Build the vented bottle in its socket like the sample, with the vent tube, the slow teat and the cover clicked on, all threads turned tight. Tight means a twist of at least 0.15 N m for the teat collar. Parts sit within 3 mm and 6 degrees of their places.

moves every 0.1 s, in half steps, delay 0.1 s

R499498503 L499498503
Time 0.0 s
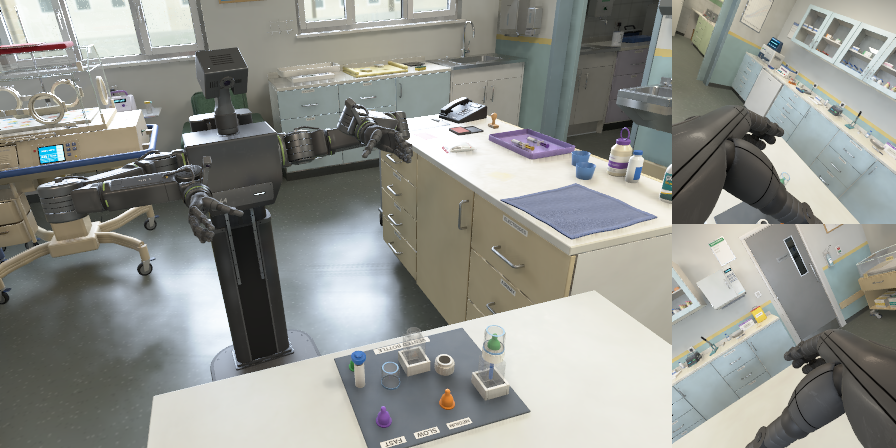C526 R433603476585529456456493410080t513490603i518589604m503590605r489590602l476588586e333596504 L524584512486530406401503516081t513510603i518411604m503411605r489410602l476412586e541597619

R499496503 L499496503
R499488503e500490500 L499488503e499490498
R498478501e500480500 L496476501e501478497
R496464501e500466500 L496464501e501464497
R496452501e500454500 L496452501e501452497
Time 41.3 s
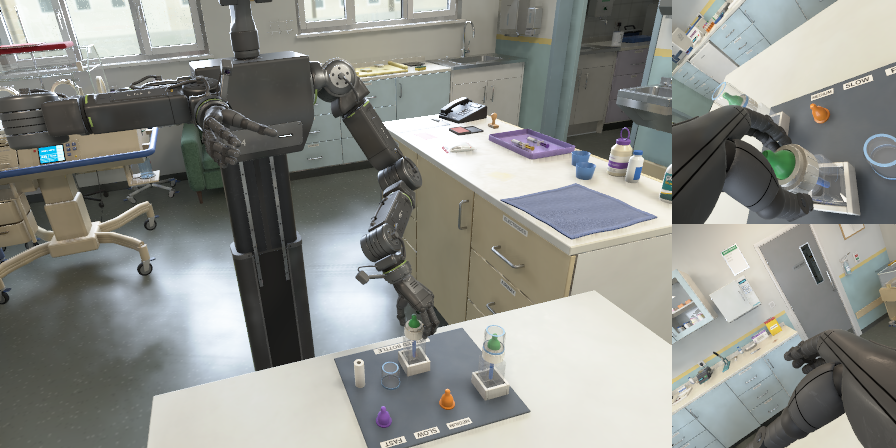C526 R465546427585529457457493410080t513490603i518589604m503590605r489590602l476588586e365539455 L532666455500600500426500568049t513491604i520430605m506429605r492466555l482468550e536612544

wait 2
Lt500497500i499503500m500502500
L500500500t500495500i499506500m500508500
Lt500495500m500505500
Lt500495500i500505500m500505500
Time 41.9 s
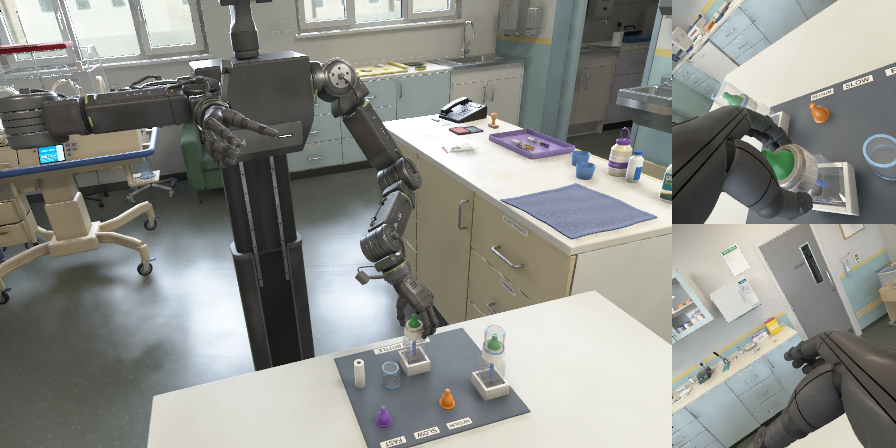C526 R465546427585529457457493410080t513490603i518589604m503590605r489590602l476588586e365539455 L532666455500600500426500568045t513489604i520432605m506432605r492466555l482468550e536612544

Lt500496500i500505500m500505500
L499500503500504500500i500502500m500502500
L499500503500524500500t501488498i500505499m500505498r500500498l500499499
L499500503500550500500t501480496i499508499m499508498l501500498
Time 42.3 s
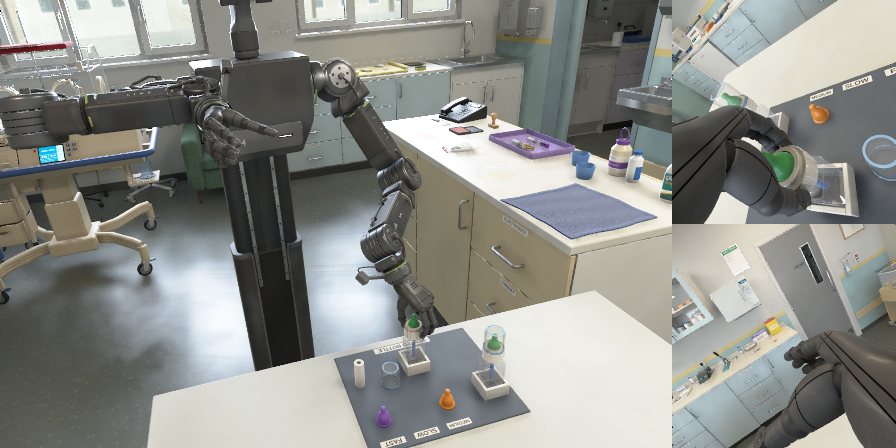C526 R465546427585529457457493410080t513490603i518589604m503590605r489590602l476588586e365539455 L532666455500600500427500569038t513487605i520436605m506436605r492466555l482468550e536612544

L501500502500580500500t501479495i499509498m499509497r500500497
L501500502500602500500t501478495i499511498m500511497l501500498
L501500502500616500500m500511497r500500498l500500498e584428504
L501500502501622502500r500500498l500500498
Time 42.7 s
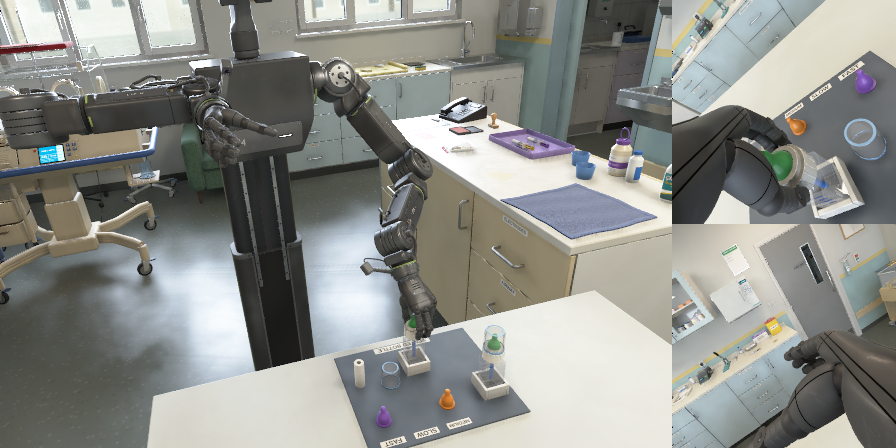C526 R465546427585529457457493410080t513490603i518589604m503590605r489590602l476588586e365539455 L532667455501600501466499594036t513485604i520437605m505437605r492466552l483467547e544607547

L501500504501620502500r500500498l500500498
L503500503499616503500
L505500502499612503500r500500498l500499498
L505500502498610501500
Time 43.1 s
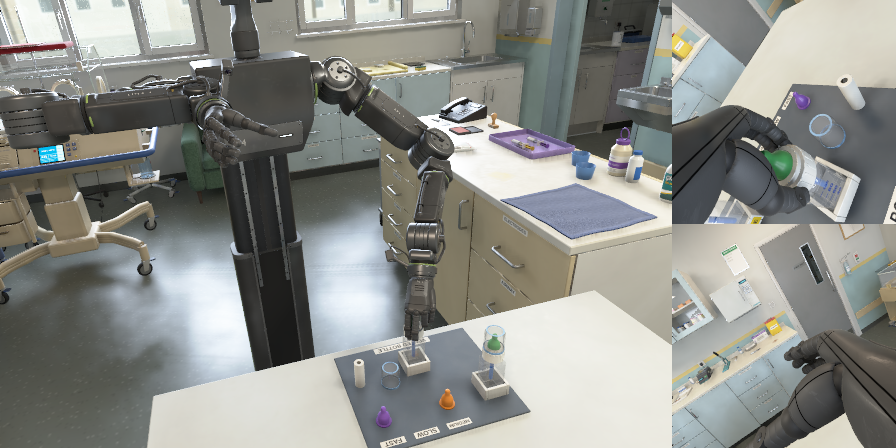C526 R465546427585529456457493410080t513490603i518589604m503590605r489590602l476588586e365539455 L531667455501600501534499594036t513485604i520437605m505437605r492466550l482467545e556594543

L503500501499612503500
L500500500499618503500t500479495r500499498l500499499
L498500501499614504500
L498500501499600503500t500480495
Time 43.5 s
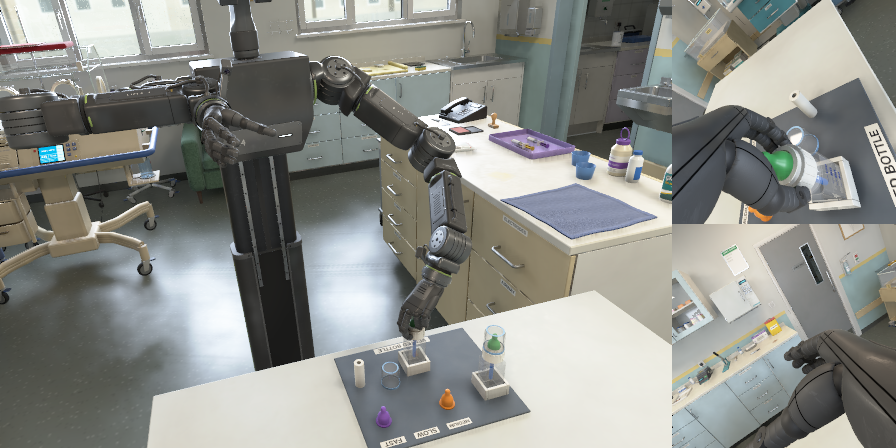C526 R464546427585529456456493410080t513490603i518589604m503590605r489590602l476588586e365539455 L532667455501600500584499554036t514485604i520437605m505437605r492466548l482466544e555591533

L498498501501570502500t500490498i499505499m500505499r499500500
L497498503500540500500t500501500i500499500m500500501r500501501l500501501
Lm500499500
L499498504t500501500i500498500m500498500
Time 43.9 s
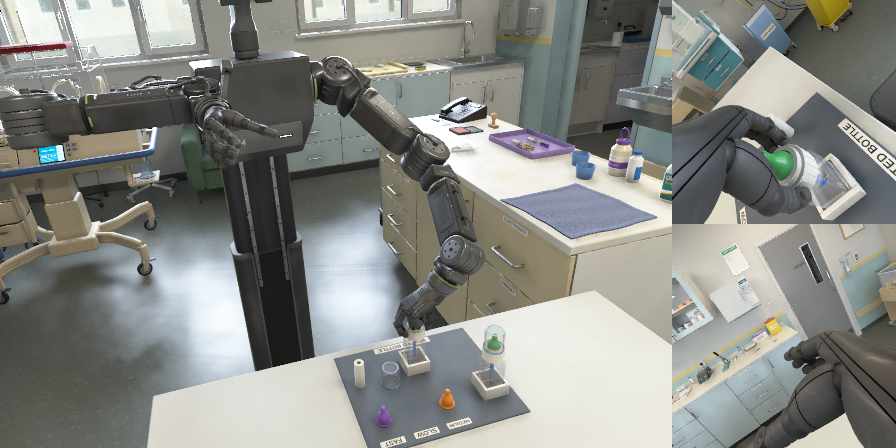C526 R465547426585529457457493410080t513490603i518589604m503590605r489590602l476588586e365539455 L532667454500600499598500519038t514487604i520435605m505436605r492466548l482466544e549591523

L499498503502484499500t499502500i500498500m500498499
L499498503502454499500t499503500i500497500m500497500
L501500502502418499500t499505500i500496500m500495500r500500503l500500501
L501500504500386500500l501501502e549494582
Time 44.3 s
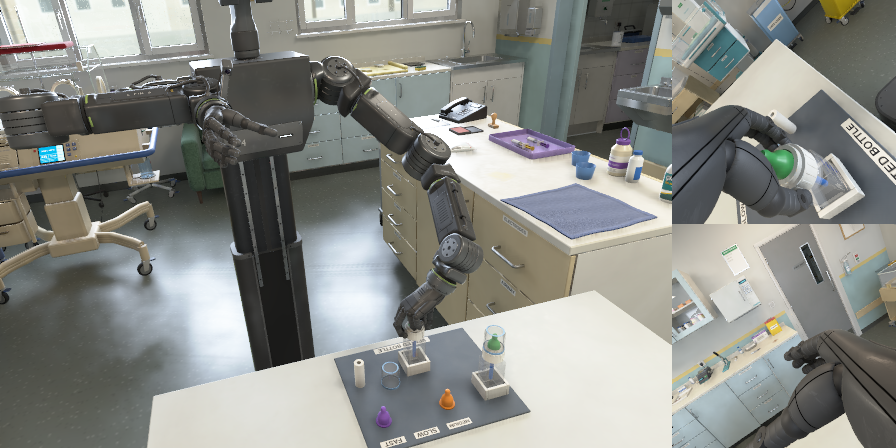C526 R465546427585529457457493410080t513490603i518589604m503590605r489590602l476588586e365538455 L532667454501600501595499532043t514489604i520433605m505433605r492466549l482467544e550591525

L499498504498372501500t499502500r500501503l500500504
L496496506496374501500r499499503l500500503e529502575
L491494503494378502500r499499503l500500502e498536571
L491494499494378502500r500499503l500500501e468566565
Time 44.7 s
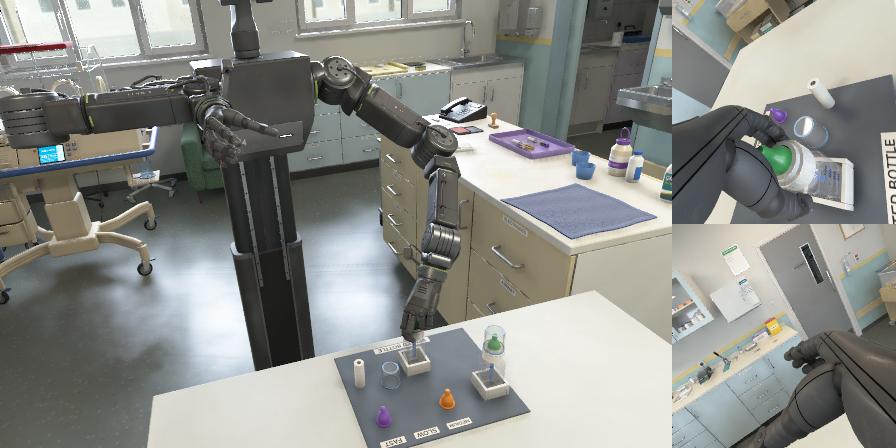C526 R465546427585529457457493410080t513490603i518589604m503590605r489590602l476588586e365539455 L533667455501600502551497586049t513492604i520430605m505430605r492466553l482467548e557590538

L495494498496370499500r500500502l500500501
L499496498496362499500l500500501
L504496499497356497500
L504496501497368497500l501500501
